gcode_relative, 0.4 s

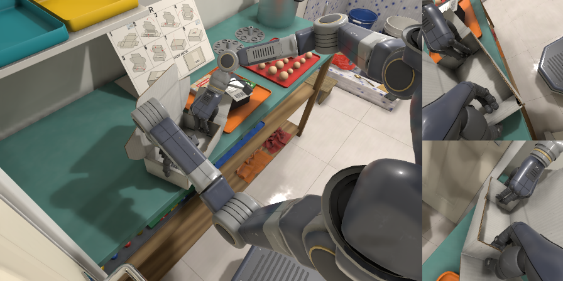R 534 -112 850, 2 1 -100, 11 99 1, 0, tips 14 39 124, 23 50 125, 6 54 125, -10 43 55, -22 42 50. L 509 100 871, -6 39 -92, -15 91 39, 23, tips 15 -28 123, 23 -66 124, 7 -67 124, -10 -41 61, -21 -40 55. Base. Camera 162 411 1544, 36 -54 -76, -82 -58 2

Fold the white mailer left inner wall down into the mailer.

T1 M100 (index) 1.1 1.2 0.8
T2 G91 G1 X0.2 Y2.5 Z-3.5 A8.2 B1.2 C0.2 S0.2
T2 M100 (thumb) 0.1 -7.5 -2.4
T2 M100 (index) -1.0 4.2 -0.6
T2 M100 (middle) -0.1 4.8 -1.2
T2 M100 (ring) 0.1 0.1 -1.1
T2 M100 (little) -0.6 0.0 -1.6
